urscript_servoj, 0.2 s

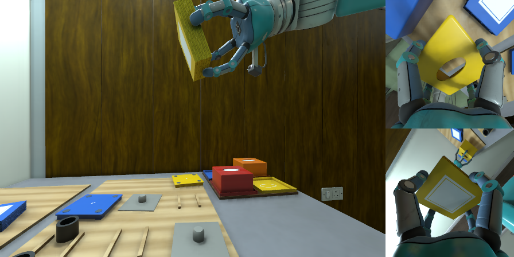R joints 108 65 -81 105 -17 33 42, 436 -11 396, 2 94 -33, -100 5 8, 100, tips 0 -58 124, 53 0 124, 0 56 124, -54 0 123. L joints 70 101 -71 115 -78 77 45, 375 455 117, 0 -3 -100, 96 27 0, 115, tips 0 64 124, 61 0 125, 0 -64 124, -63 0 124. Torso joints 379. Base. Head 0 0. Camera 168 0 243, 100 0 0, 0 -100 0
servoj([1.8917, 1.1377, -1.4119, 1.8338, -0.2885, 0.5794, 0.7284]) # right
rq_move(52) # right
set_thumb([0.000, -0.058, 0.124]) # right
set_index([0.053, 0.000, 0.124]) # right
set_middle([0.000, 0.056, 0.124]) # right
set_ring([-0.054, 0.000, 0.123]) # right
servoj([1.2143, 1.7672, -1.2463, 2.0072, -1.3575, 1.3476, 0.7855]) # left
rq_move(23) # left
set_thumb([0.000, 0.064, 0.124]) # left
set_index([0.061, 0.000, 0.125]) # left
set_middle([0.000, -0.064, 0.124]) # left
set_ring([-0.063, 0.000, 0.124]) # left
set_torso([0.379])
set_base([0.000, 0.000, 0.0000])
set_head([0.0011, 0.0016])

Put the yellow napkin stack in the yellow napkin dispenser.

rq_move(83) # right
set_thumb([0.000, -0.051, 0.124]) # right
set_index([0.040, 0.002, 0.124]) # right
set_middle([0.002, 0.039, 0.124]) # right
set_ring([-0.040, 0.002, 0.123]) # right
servoj([1.2443, 1.7709, -1.2008, 1.9673, -1.2112, 1.3718, 0.7225]) # left
rq_move(53) # left
set_thumb([0.000, 0.037, 0.126]) # left
set_index([0.022, 0.000, 0.124]) # left
set_middle([0.000, -0.020, 0.122]) # left
set_ring([-0.022, 0.000, 0.123]) # left
set_base([0.000, 0.000, 0.0007])
